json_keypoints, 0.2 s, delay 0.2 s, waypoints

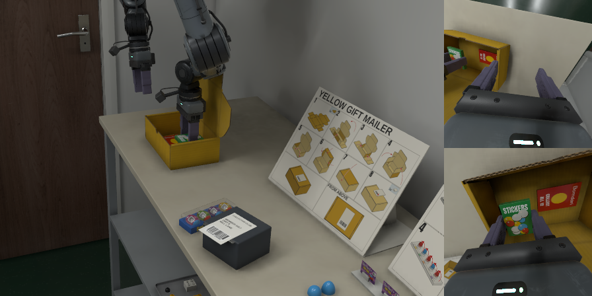R 215 -58 72, 0 -1 -100, 0 100 -1, 54. L 148 189 142, 0 -27 -96, 0 96 -27, 80. Base. Camera -409 -1643 863, 38 82 -44, 91 -40 4
{"right": {"points": [215.0, -56.6, 191.5, 214.6, -94.4, 71.9, 214.4, -20.8, 71.2]}, "left": {"points": [147.7, 222.0, 257.0, 147.6, 237.5, 127.9, 148.0, 141.3, 155.1]}, "base": [0.0, 0.0, 0.000]}

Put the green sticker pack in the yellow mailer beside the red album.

{"right": {"points": [216.0, -58.3, 137.5, 216.8, -101.7, 17.6, 215.9, -15.1, 17.5]}, "left": {"points": [147.8, 220.2, 256.3, 147.6, 236.8, 127.4, 147.7, 140.4, 153.7]}, "base": [-0.1, 0.1, 0.000]}
